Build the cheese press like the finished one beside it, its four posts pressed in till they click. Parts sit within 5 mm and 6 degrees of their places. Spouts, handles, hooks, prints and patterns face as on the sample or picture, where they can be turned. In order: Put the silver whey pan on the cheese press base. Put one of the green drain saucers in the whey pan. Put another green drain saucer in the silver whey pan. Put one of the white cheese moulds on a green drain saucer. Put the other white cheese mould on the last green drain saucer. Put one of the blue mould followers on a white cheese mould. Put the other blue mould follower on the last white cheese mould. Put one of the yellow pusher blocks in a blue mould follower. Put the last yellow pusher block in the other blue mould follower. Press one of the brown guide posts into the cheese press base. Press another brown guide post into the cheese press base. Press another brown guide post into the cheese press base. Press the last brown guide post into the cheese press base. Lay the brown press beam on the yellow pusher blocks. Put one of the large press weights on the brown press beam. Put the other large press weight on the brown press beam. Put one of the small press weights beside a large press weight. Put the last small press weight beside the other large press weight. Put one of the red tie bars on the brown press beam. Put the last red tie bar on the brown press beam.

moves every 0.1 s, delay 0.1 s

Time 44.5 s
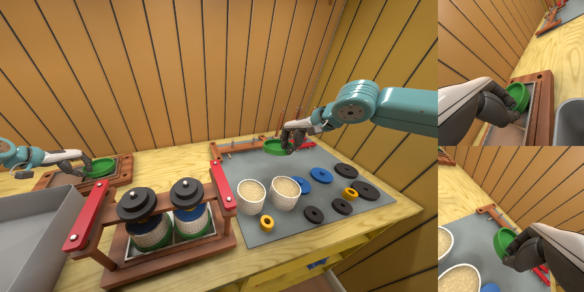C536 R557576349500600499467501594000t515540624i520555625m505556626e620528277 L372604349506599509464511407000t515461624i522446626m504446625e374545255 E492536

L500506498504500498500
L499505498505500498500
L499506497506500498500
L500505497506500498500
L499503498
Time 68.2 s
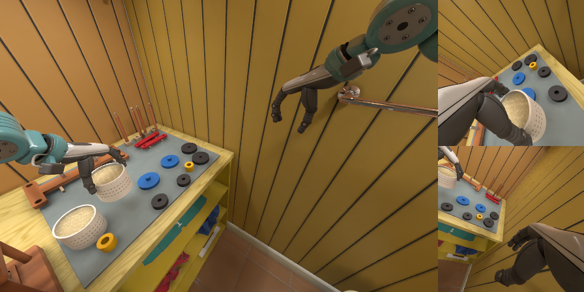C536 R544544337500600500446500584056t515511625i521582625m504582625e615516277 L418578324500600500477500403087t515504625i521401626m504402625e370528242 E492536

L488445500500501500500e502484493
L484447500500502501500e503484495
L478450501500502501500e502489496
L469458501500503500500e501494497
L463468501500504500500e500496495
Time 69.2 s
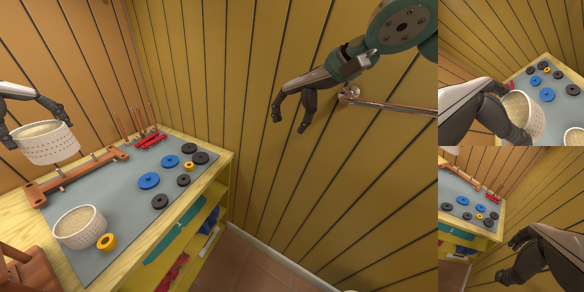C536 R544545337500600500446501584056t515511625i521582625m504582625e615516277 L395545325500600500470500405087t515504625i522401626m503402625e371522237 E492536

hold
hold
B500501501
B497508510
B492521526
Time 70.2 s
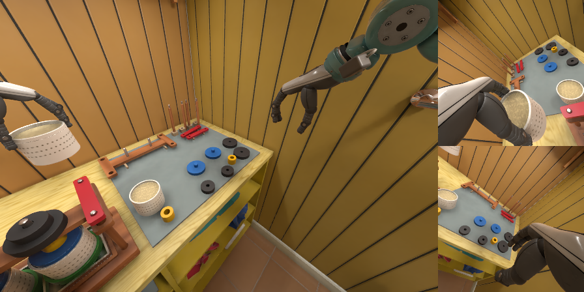C536 R544545337501600500446501584056t515511625i521582625m504582625e620516275 L395545325499600500470500405087t515504625i521401626m504402626e374522242 E492536

B486534543
B491521526
B497509511
B499510512
B499522527
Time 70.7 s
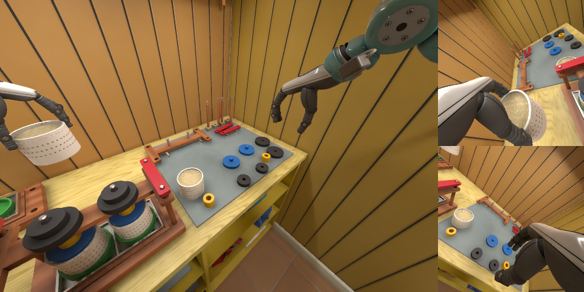C536 R544545337501600500447500584056t515511625i521582625m504582625e615516277 L395545325499600501470500405087t515504625i521401626m504402626e371522238 E492536

B497538545
L492500498500500499500 B496550558
B495555562
L501498499 B495552560
B496545552
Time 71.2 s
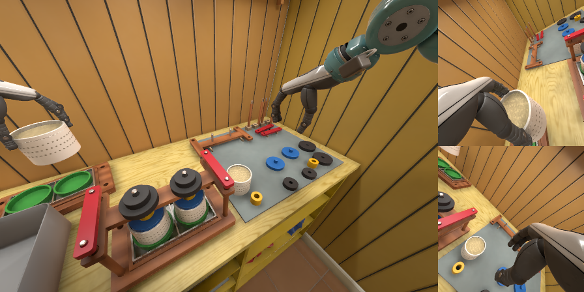C536 R544545337501600500446501584056t515511625i521582625m504582625e620516275 L395545325500600500469500405087t516504625i521401626m504402626e375522241 E492536

B497534540
B498519523
hold
hold
hold
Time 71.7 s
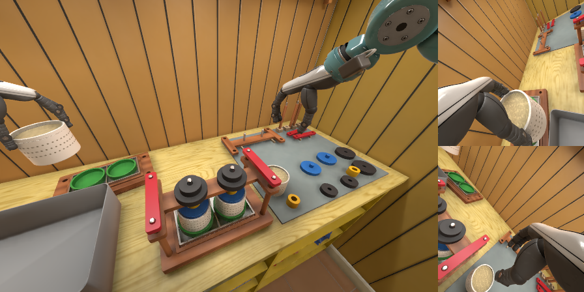C536 R544545337501600500447501585056t515511625i521582625m504582625e615516277 L395545325500600500469500405087t515504625i521401626m504402626e370522237 E492536

hold
hold
hold
hold
R501512502500497500500t500496500i500505500m500504500
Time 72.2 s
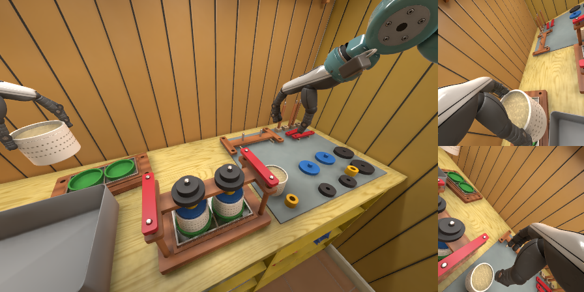C536 R544545337500600500446500584056t515511625i521582625m504582625e615516277 L395545325499600500469500405087t515504625i521401626m504402626e370522237 E492536

R503525504500494500500t500490500i500510500m500510500
R505540506500492500500t500485500i500515500m500515500
R506549508500490500500t500483499i500515500m500517500
R506553508500488501500t500486498i500510499m500514499e508522500
R506554508500487501500i500507498e506519500
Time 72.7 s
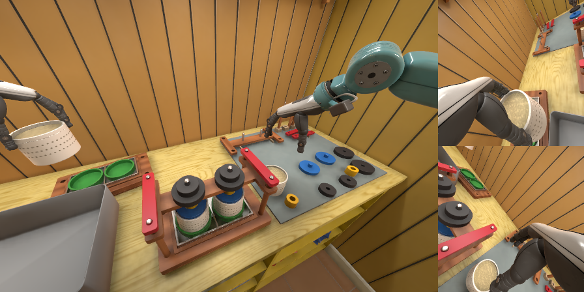C536 R546563340501600500435501576093t515493624i521601626m504601626e618524278 L395545325499600500469500405087t515504625i521401626m504402626e370522237 E492536

R507553508501488500500m500504500
R506551508501489500500
R505540507500491500500 Lt501481502m500508500
R504528504500494500500
R502514502
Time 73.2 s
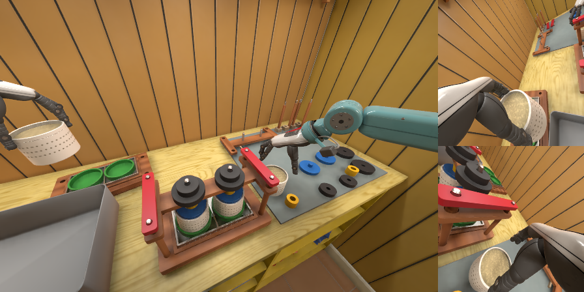C536 R549588343500600500421500562096t515488623i521601626m504607625e619533279 L395545324499600500469500405087t516504625i521401626m504402626e370522237 E492536

R501505500500499500500
R500500500
hold
hold
R500509500
R501519500
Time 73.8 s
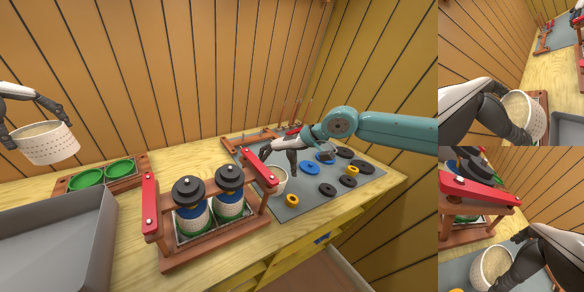C536 R549590344500600500420500560096t515488623i521601626m504607625e619535280 L395545325499600500469500405087t516504625i521401626m504402626e370522237 E492536

R501523500
R501521501t500507502i501500500m500497500
R501518500t500509502i500498500m500495500
R501514500t500508501m500495500e499500501
R501509500t500501500i500504499m500495500e499499501
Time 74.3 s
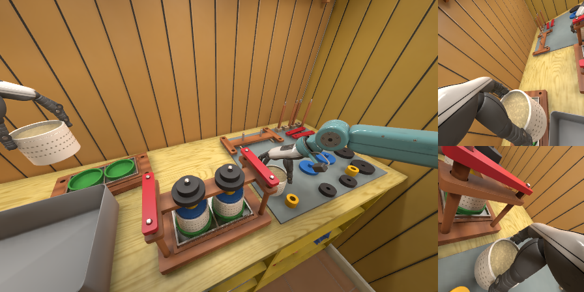C536 R549600344500600500420500561095t515492624i521600626m504604625e619538281 L395545325499600500469500405087t516504625i521401626m504402626e370522237 E492536

Rm500495500
Rm500495500
R501502500500500500500t500501501m500495500
Rm500495500
Rt500508502i500497501m500499500
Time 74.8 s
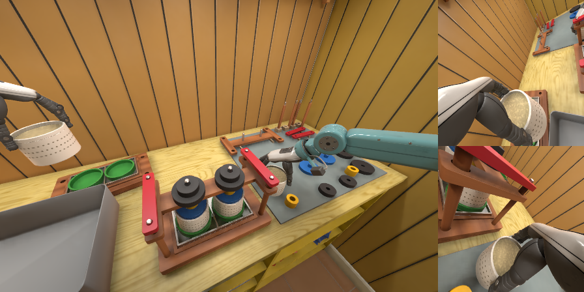C536 R550603344500600500420500561095t515491624i521604625m504597625e619538281 L395545325499600500469500405087t516504625i521401626m504402626e370522237 E492536

Rt500516503i500492502m500497500
Rt501523503i499488503m500494500
Ri499488503m500492500
Ri499488503m500491500
Rt500518502
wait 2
Rt500524502i500485503m501491500
Rt500526502
hold
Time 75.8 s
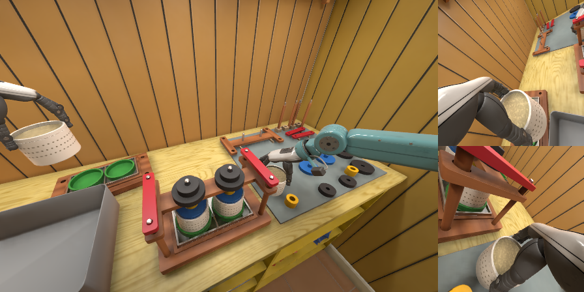C536 R550603344500600501420499561089t515495625i521601626m504597625e619538281 L395545325499600500469500405087t516504625i521401626m504402626e370522237 E492536

hold
Rm500490500
hold
Lt499481502i500511502
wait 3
R500495500 L496507504
R500490500 L491517509499500500500
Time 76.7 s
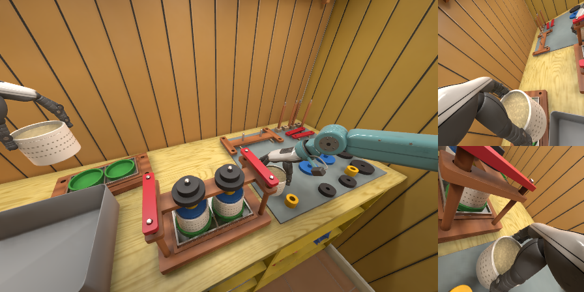C536 R550603344500600501420500561089t515495625i521601626m504597625e619539281 L395545325499600500469500405087t515504625i522401626m504402626e370522237 E492536

R499482501 L485528514
R499475500 L482534517498500500500
R498462500 L479538519
R496450501 L479539520499500500500
R495443501e496482501 L479540520499499500500
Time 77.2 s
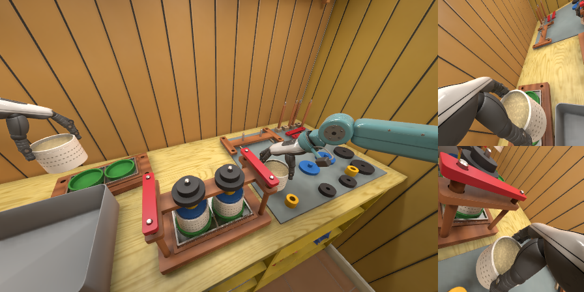C536 R549593344500600500420500561089t515495625i521601626m504597625e619536280 L387560332500600497469497405087t515504625i522401626m504402626e370527242 E492536

R495443501e495478500 L479540520498499500500
R495443500e492478503 L480538520t501481502
R495444501e492479502 L481535519499500500500
R495443500e489478504 L485527514499500500500
R496443500e488480505 L490518509
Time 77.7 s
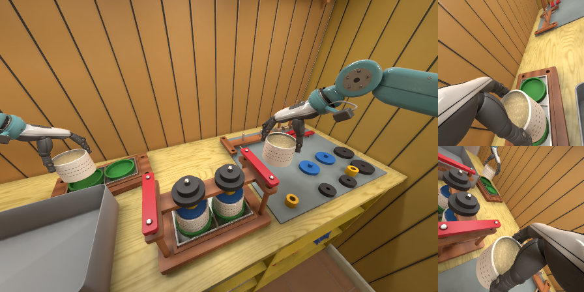C536 R547563345500600500420500561089t515495625i521601626m504597625e616525281 L376582343500600494470494405087t515504625i522401626m504402626e374533252 E492536

R496444500e486478505 L495508504500500501500
R496448501e485477504
R496457500e486480503
R497470500
R499484500 L501498500
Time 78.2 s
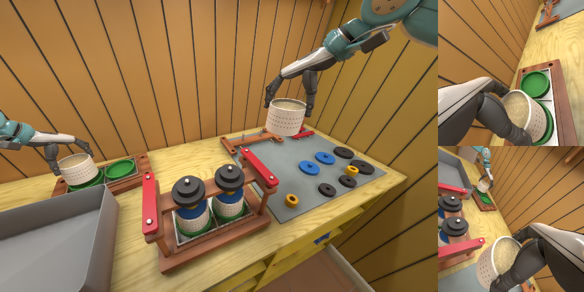C536 R544536345500600500420500561089t515495625i521601626m504597625e609514283 L373588345500600493470494405087t515504625i522401626m504402626e375536256 E492536

hold
Rt502524502i498487503m501489500
hold
hold
hold
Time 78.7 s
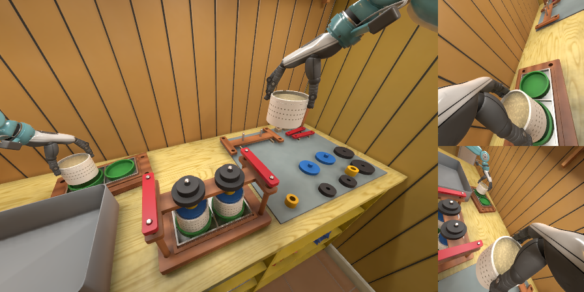C536 R544532345500600500420500561090t516495625i521602625m504597626e608512283 L374587345500600493470494405087t515504625i522401626m504402626e375535256 E492536

hold
Rt499524502m501490500
L501498499
R501498499
hold
Lt502481502i499511502
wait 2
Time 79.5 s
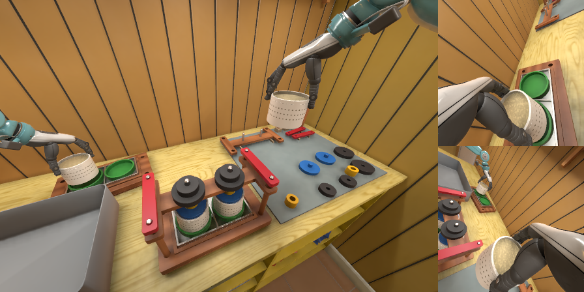C536 R544532345500600500420500561090t515495625i521602625m504597626e608513283 L374587345500600493470494405087t516504625i522401626m504402626e375535256 E492536

L501501500
L501503499
L500505499
L500505499
L500504501t499481502
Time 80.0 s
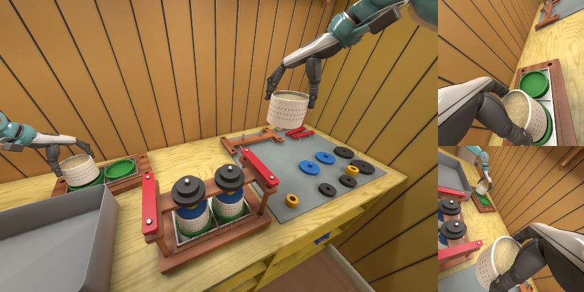C536 R544532345500600500420500561090t515495625i521602625m504597626e608513283 L374589345500600493470494405087t517504625i521401626m504402626e375536256 E492536

L500503502
Rt499524502i500485503 L500502501501500500500
L500503499502500500500
L500504497503500501500
L500505496503500501500e495500492
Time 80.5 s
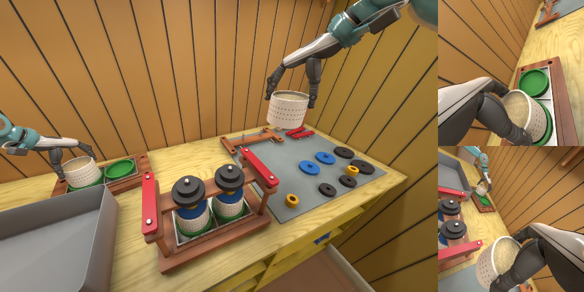C536 R544532345500600500420500561089t514495625i521601626m504597626e608513283 L374592346500600495470495405087t516504625i521401626m504402626e375538256 E492536

L499504496504500501500e495498491
L500503497504500500500
L500501497
hold
hold
